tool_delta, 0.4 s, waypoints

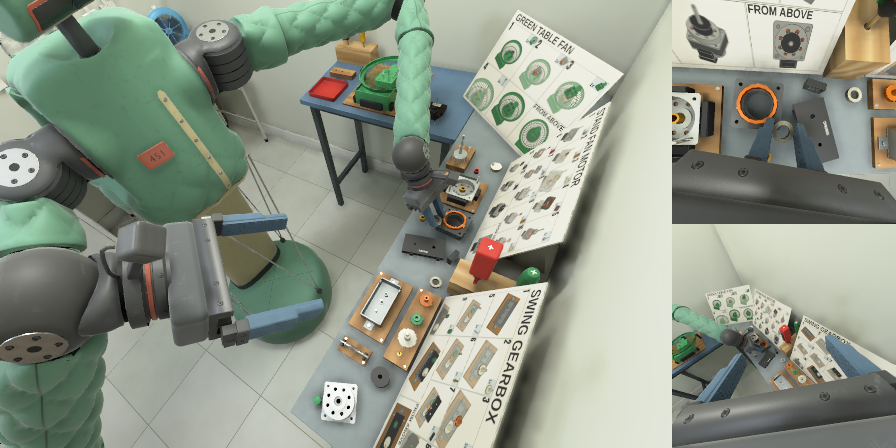R -105 299 162, 81 48 34, 39 0 -92, 110. L 142 752 504, 31 90 -30, -70 0 -71, 28. Camera 824, -15 81 56, 98 18 0

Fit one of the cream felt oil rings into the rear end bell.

R500500500500500500500 L492379491510500480499
